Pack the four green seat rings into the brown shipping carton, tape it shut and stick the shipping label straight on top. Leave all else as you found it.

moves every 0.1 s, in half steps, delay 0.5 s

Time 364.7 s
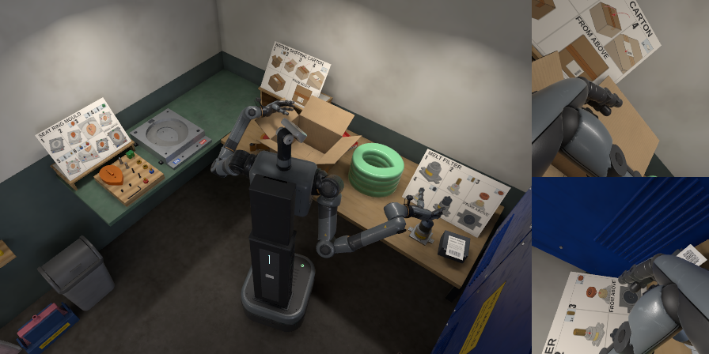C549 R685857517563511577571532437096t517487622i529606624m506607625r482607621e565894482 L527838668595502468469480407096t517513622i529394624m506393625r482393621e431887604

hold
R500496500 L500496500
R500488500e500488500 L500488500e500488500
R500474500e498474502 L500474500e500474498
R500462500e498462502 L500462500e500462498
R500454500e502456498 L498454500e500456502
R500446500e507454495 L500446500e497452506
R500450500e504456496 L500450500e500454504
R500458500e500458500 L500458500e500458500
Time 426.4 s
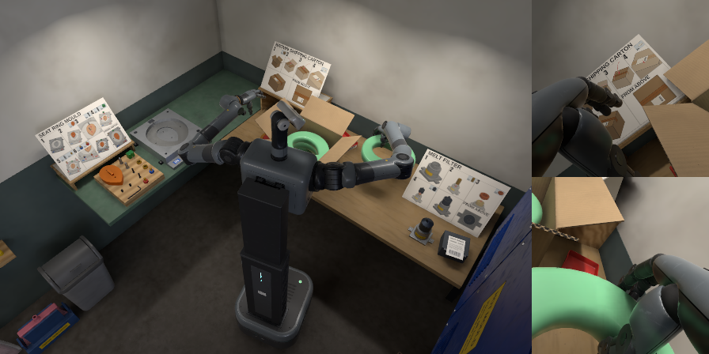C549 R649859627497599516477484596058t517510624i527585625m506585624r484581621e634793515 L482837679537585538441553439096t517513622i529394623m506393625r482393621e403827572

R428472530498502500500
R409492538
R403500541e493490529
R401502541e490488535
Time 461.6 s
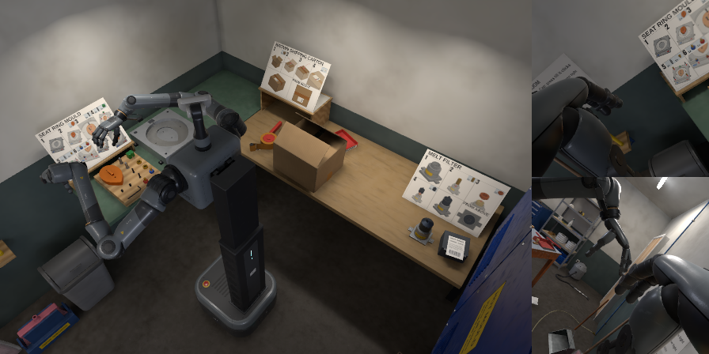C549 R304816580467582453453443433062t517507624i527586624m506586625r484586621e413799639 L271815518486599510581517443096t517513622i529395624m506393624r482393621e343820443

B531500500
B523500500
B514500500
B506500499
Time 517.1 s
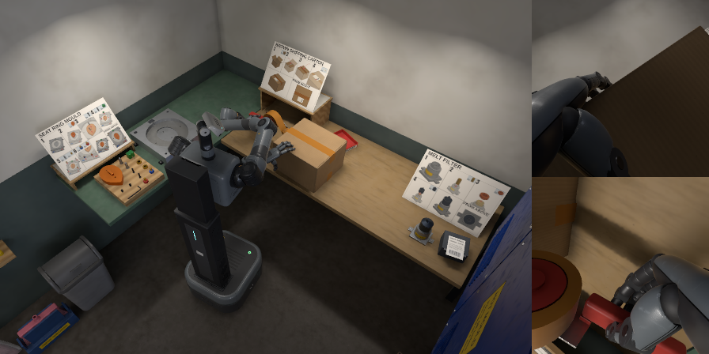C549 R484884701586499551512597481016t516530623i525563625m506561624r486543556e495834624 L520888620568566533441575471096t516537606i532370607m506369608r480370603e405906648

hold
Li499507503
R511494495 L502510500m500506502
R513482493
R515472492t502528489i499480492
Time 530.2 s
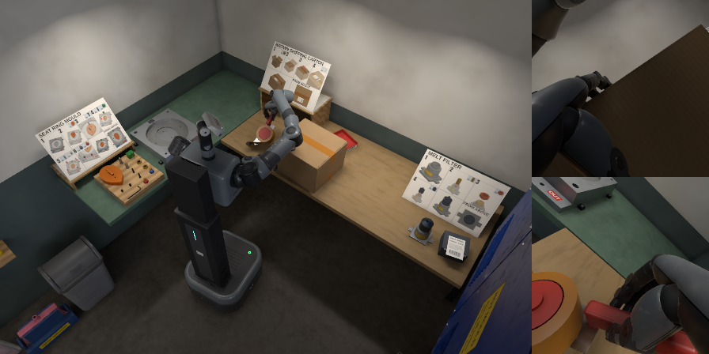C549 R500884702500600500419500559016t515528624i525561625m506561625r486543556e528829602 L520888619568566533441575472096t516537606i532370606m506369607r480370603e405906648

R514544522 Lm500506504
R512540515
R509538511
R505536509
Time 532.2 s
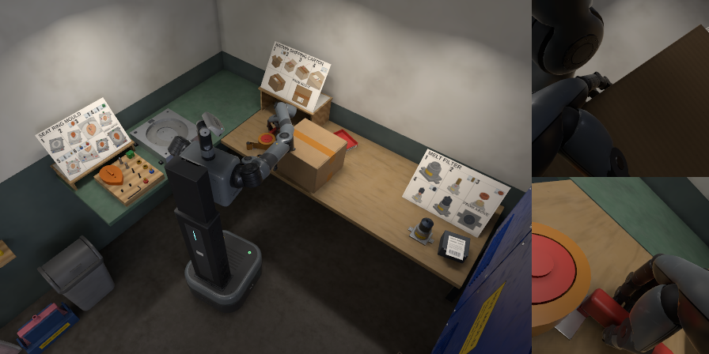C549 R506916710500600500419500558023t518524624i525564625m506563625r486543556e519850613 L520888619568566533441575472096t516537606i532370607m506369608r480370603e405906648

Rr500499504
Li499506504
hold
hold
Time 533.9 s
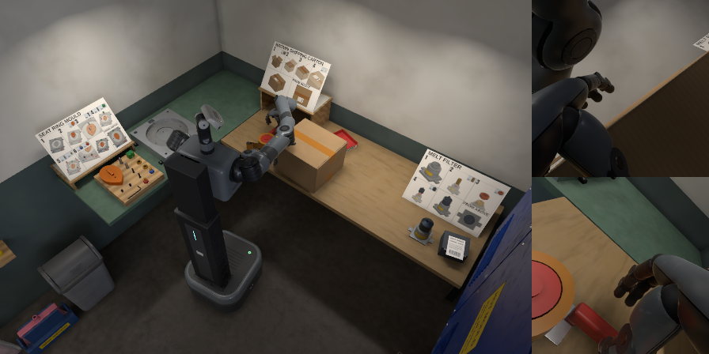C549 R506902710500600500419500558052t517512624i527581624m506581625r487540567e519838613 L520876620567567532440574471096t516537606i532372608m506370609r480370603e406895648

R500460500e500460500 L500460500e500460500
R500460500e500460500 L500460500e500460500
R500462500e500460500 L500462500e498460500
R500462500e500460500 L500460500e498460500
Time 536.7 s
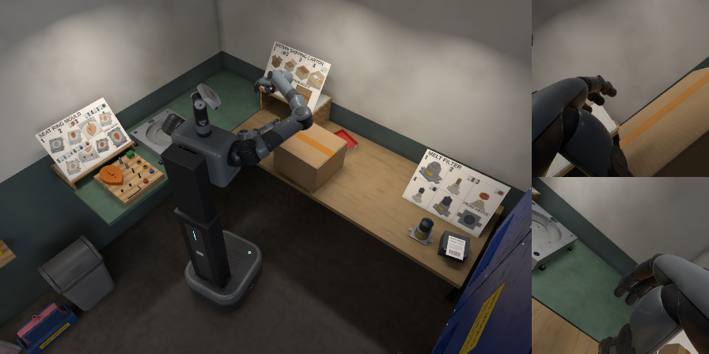C549 R489834698482597518426474562054t517511624i527582624m506582625r487540567e537789590 L512861638557576532437565458096t517527614i531379613m506377614r480378612e392869651

R484502484511504511500t500499500m500501500 L444504584489486511500t500496502i500503502m500502501r500502501e450478516
R490506483509504511500 L440498584491486511500t500501499i500502502m500503502e450474516
R494510481509504511500 L438494582491488511500t500499500i500502501m500501501r500502501e450472516
R500512480509502511500 L435490579490488513500t500493503i500505502m500503502e452468517
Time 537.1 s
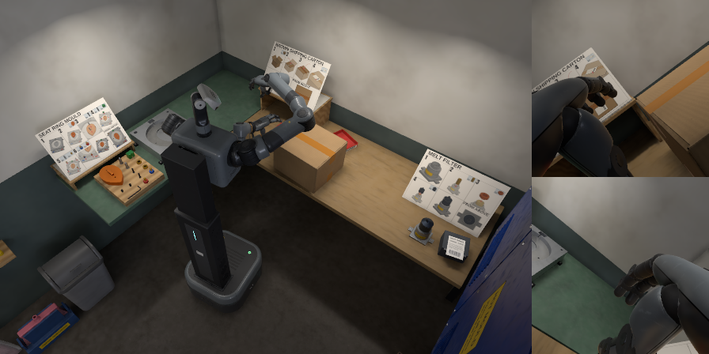C549 R482828695475593526430464561055t517511624i527583624m506583625r487540567e539787585 L502866655548582531436557448096t517525616i531380614m506378615r481380613e381867655

R506514479509502511500t500499500i500501500 L431486579488488513500t500500499i500503502m500503502r500503502e452464515
R515516476509504511500 L429482576489486511500t500498500i500501501m500501500e450462512
R521516474509504511500m500501500 L427476572491486511500t500494502i500503502m500502501r500502502e451460511
R527518471509504509500 L424472566491488511500t500501499i500501501m500502502e453456509
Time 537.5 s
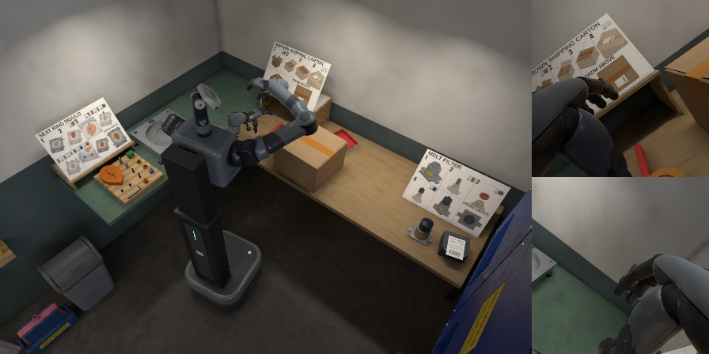C549 R478828691467588534436452560057t516510624i527583624m506584625r487540567e541789580 L488867675537589527437546437096t517521618i530383617m506382617r481382615e370863659

R532518467509502509500i500501500 L422468564491488511500t500497501m500500501r500502501
R538516466507502511500e516564447 L421464559491488511500t500492502i500504502m500502501
R544516467507502511500t500499500m500501500e512570445 L419462553491488511500t500501500i500502501m500503502r500503501
R548516465507502509500e506570444 L418460547491488511500t500501500m500501501e476474497
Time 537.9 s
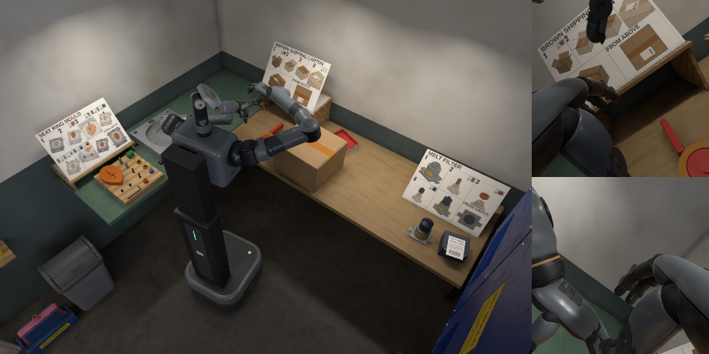C549 R480831687461582541442443558058t516509624i527584624m506584625r487540567e545794573 L473863692527594523440535428096t517519618i530386618m506384619r481385617e359855662

R546512469505502507500e502562450 L417456541491490511500t500505499m500501501r500502501e456448495
R526508481504502504500 L418454535491490511500t500501500
Rt501499500i500501500 L416450531493488509500t500494502i500503501m500503501r500502501
R498500502 L419454525491490509500t500499501i500502502m500504502
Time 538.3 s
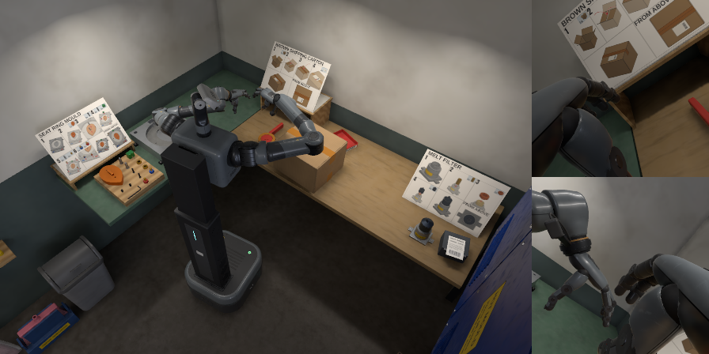C549 R486834681457577547447437556059t516509624i527585624m506585625r487540567e549804563 L458857704519596518444526422096t517515620i530388620m506385620r481387618e348846664

L427456520493492507500t500494502i500502501m500502501
L456472511495494506500t500502500i500499500m500501501
Li500501500
R502500498
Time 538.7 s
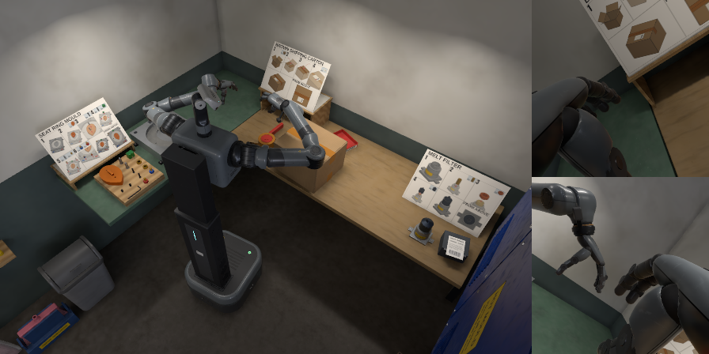C549 R495837675454573551451431554060t516509624i527585624m506585625r487540567e549816553 L440848713510599512448516416096t517517620i530389620m506387621r482389619e339835663

Rm500501500 L502500500t501500500i500502501m500502501r500501501
Lt500499500
hold
hold
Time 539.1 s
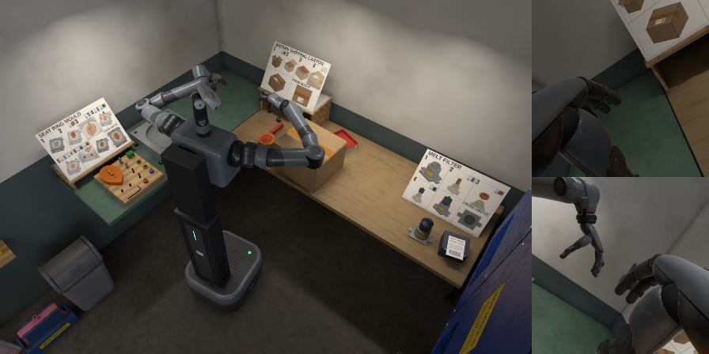C549 R494837675454573551451431554061t517508624i527586624m506585625r487540567e549816553 L425840717505600508453509412096t517513621i529391622m506390623r482391619e332828660

hold
hold
hold
hold
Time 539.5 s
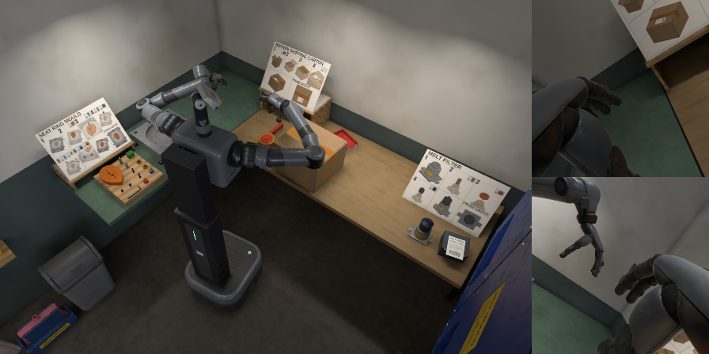C549 R495837675454573551451431554061t517508624i527586624m506586625r487540567e549816553 L425840717504600508453509412096t517514621i529392622m506391624r482391620e332828660

L500500502
hold
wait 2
B500500498
B500500494
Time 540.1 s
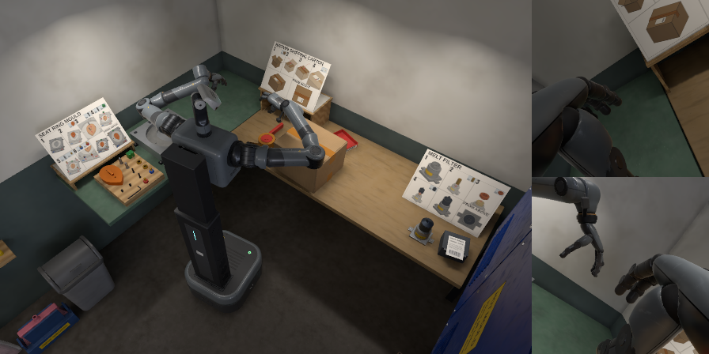C549 R495837675454573551451431554061t517508624i527586624m506586625r487540567e549816553 L425840718504600508453509412096t517514621i529393623m506392624r482391620e333828660

B500500487
B500500479
R502500498 L504500498 B500500472
B500500466
R502500498 B500500461
R502500498 B500500455
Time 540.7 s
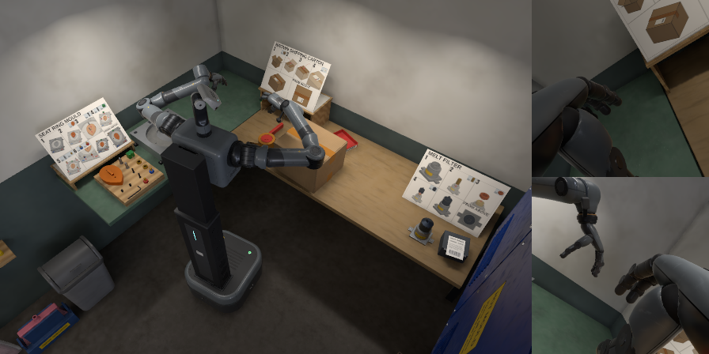C549 R495837674454573551452431554061t517508624i527586624m506586625r487540567e549816552 L426840718504600508453509412096t517514621i529393623m506392624r482391620e333828660

B500500450
B500500444
L502500498 B500500439
B500500434
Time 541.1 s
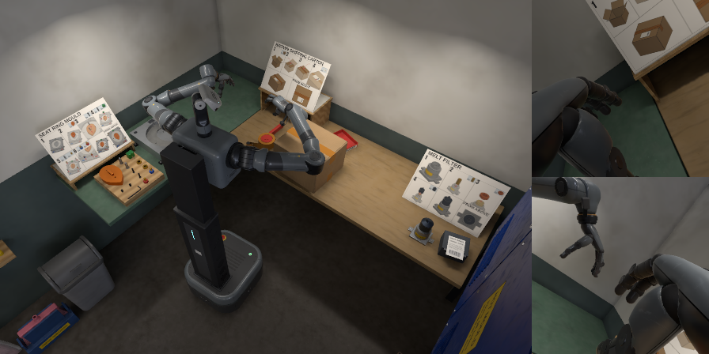C549 R504837668459573555456431558061t517508624i527586624m506586625r487540567e548816542 L438840717505600507446509416096t517514621i529393623m506392624r482391620e341828667

B500500431
R500500498 L500498498 B500500427
L500498498500502500500 B500500423
B500500420
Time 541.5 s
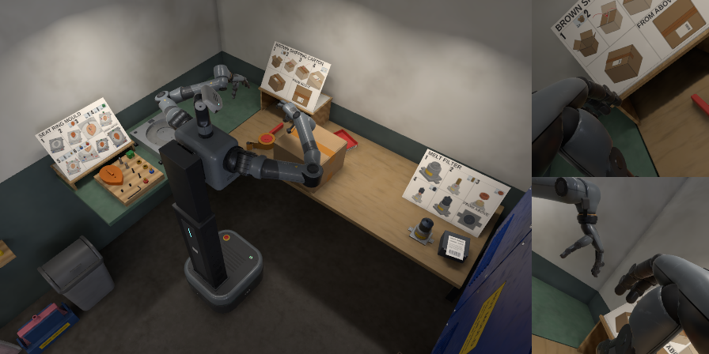C549 R519837654467573560465431564061t517508624i527586624m506586625r487540567e544816523 L461840712506600507434509425096t517514621i529393623m506392624r482391620e358828677

B500500418
B500500416
B500500415
B500500414
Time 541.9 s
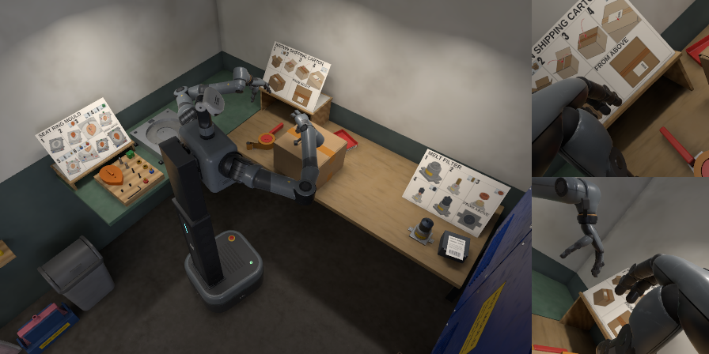C549 R536837631480573566479431570061t517508624i527586624m506586625r487540567e533816498 L491840700507600505420509440096t517514621i529393623m506392624r482391620e383828687

R498498498 B500500414
B500500414
B500500416
B500500417
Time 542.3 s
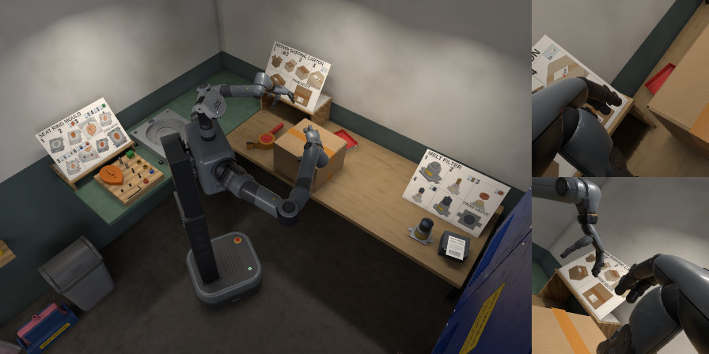C549 R549837601497573568496431573061t517508624i527586624m506586625r487540567e514816472 L523840678508600503408509462096t517514621i529393623m506392624r482391620e414828692

B500500419
B500500422
B500500425
R500500502 B500500428
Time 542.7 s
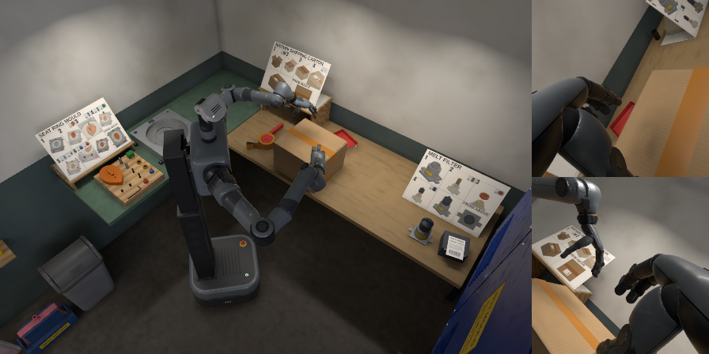C549 R555837566514573567515431571061t517508624i527586624m506586625r487540567e488816450 L549840647509600501401509487096t517514621i529393623m506392624r482391620e448828689

B500500432
L500500502 B500500437
B500500443
B500500448
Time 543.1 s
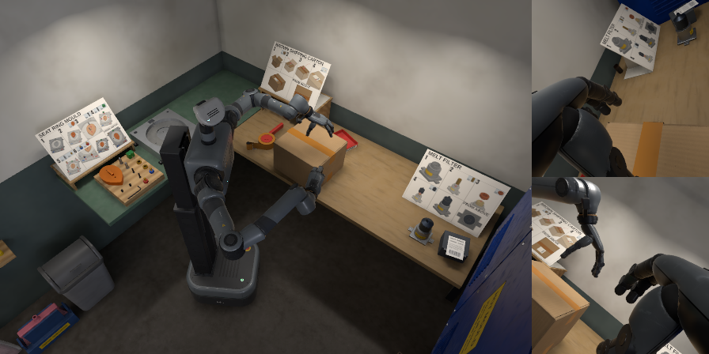C549 R552837533530573562532431565061t517508624i527586624m506586625r487540567e459816437 L566840613509600499401509511096t517514621i529393623m506392624r482391620e478828678

B500500454
L500500502 B500500459
R500500502 L500500502 B500500465
B500500471
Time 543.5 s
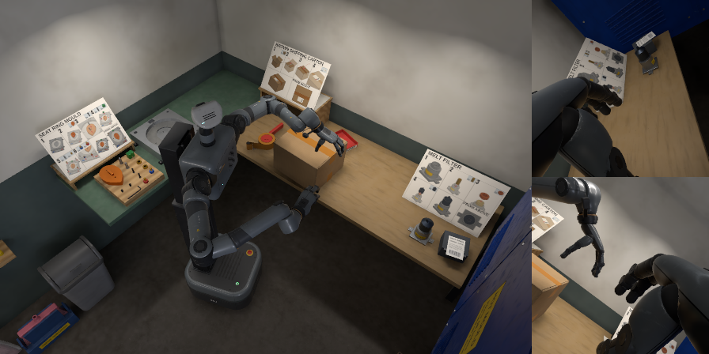C549 R543837506542573554545431557061t517508624i527586624m506586625r487540567e432816431 L573840582508600497405509531096t517514621i529393623m506392624r482391620e500828663

R502500502 L500500502 B500500478
B500500485
R502500502 L500500504500498500500 B500500492
B501500497
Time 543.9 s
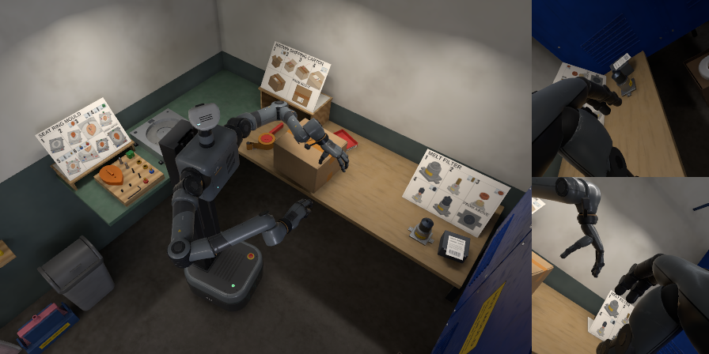C549 R533837488550573548552431550061t517508624i527586624m506586625r487540567e413816430 L574840559508600496411509545096t517514621i529393623m506392624r482391620e514828650

B507500500
L502500500 B515500501
B524500501
B533500501
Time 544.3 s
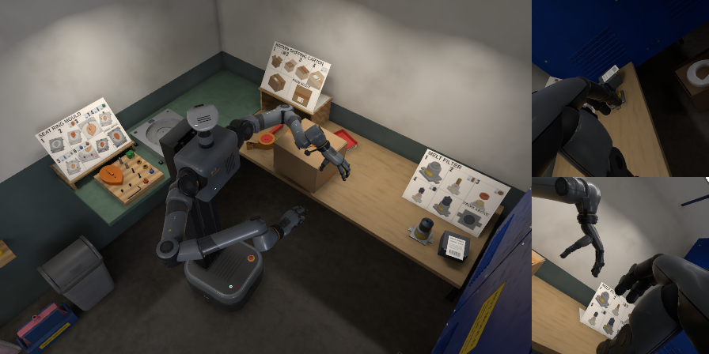C549 R528837481553573544556431547061t517508624i527586624m506586625r487540567e404816431 L574840548508600496414509551096t517514621i529393623m506392624r482391620e520828643

B541500500
B548500500
B554500500
B558500501
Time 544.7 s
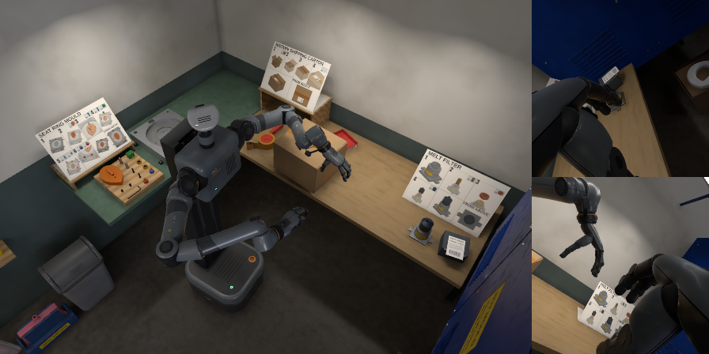C549 R529836479553573543556431546061t517508624i527586624m506586625r487540567e406816430 L575839547508600495414509551096t517514621i529393623m506392624r482391620e523828641

B562500501
R502500500 B566500500
B568500500
B568500500
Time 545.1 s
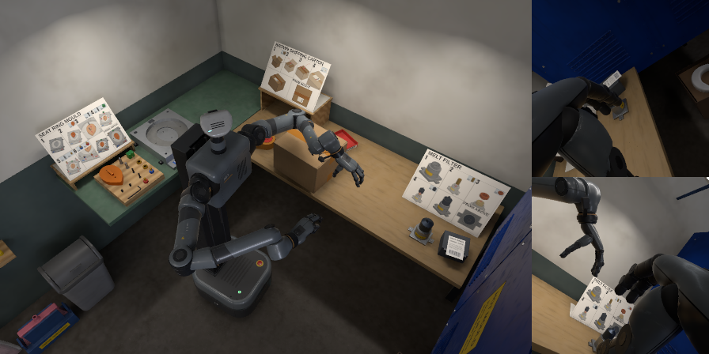C549 R545837470553573543556431546061t517508624i527586624m506586625r487540567e421816420 L591840538508600496414509551096t517514621i529393623m506392624r482391620e537828632

B567500501
B564500501
B560500500
B556500500
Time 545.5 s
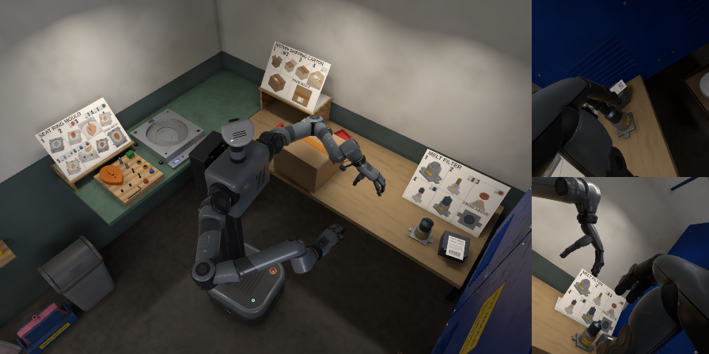C549 R564837457553573544556431546061t517508624i527586624m506586625r487540567e443816406 L610840525508600496414509550096t517514621i529393623m506392624r482391620e560828618

R496498502 B551500500
B543500500
B536500500
B528500500
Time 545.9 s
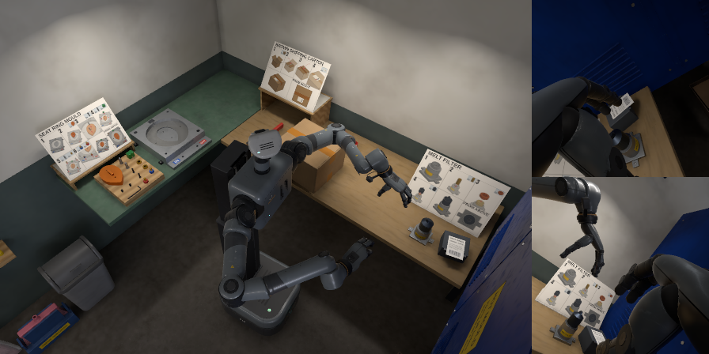C549 R593837440553573544556431546061t517508624i527586624m506586625r487540567e468816390 L638840508507600496414508550096t517514621i529393623m506392624r482391620e584828603

B520500501
B510500500
B503500502
B500500508
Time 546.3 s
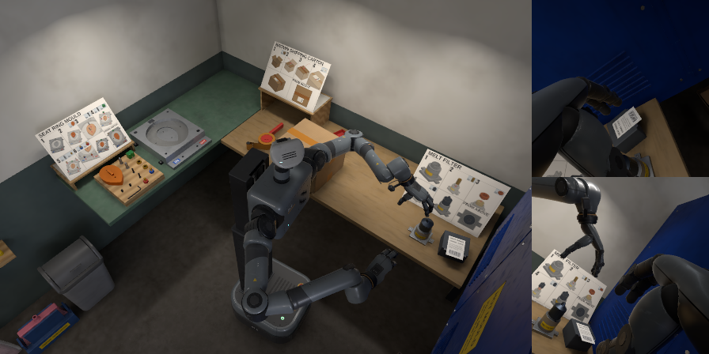C549 R610837429553573544556431546061t517508624i527586624m506586625r487540567e487816379 L655840497507600496414508550096t517514621i529393623m506392624r482391620e603828591

B499500517
B499500526
L504502502 B500500535
R504500502 B501500543
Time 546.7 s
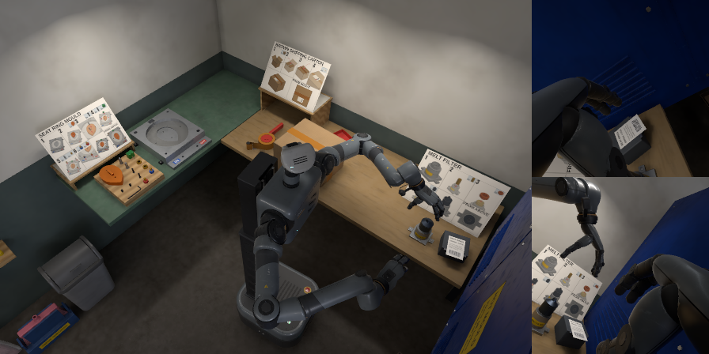C549 R619837423553573544556431546061t517508624i527586624m506586625r487540567e495816374 L665840491507600496414508550096t517514621i529393623m506392624r482391620e611828586

L500500504 B500500550
R500500504 B500500556
B500500562
B500500568
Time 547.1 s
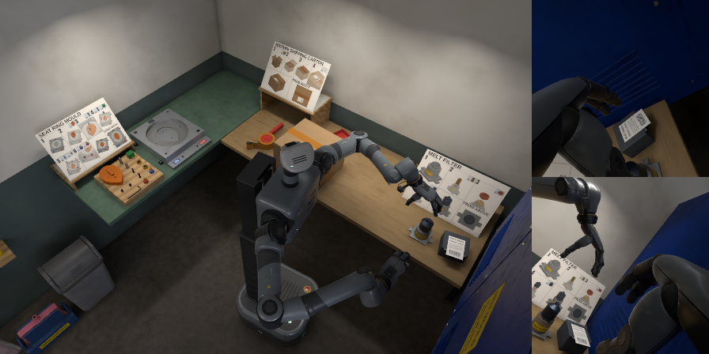C549 R622837428551573546554431549061t517508624i527586624m506586625r487540567e500816373 L664840498508600496412509547096t517514621i529393623m506392624r482391620e607828590

R502500502 L502500502 B500500572
R502500502500498500500 B500500576
B500500580
B500500582
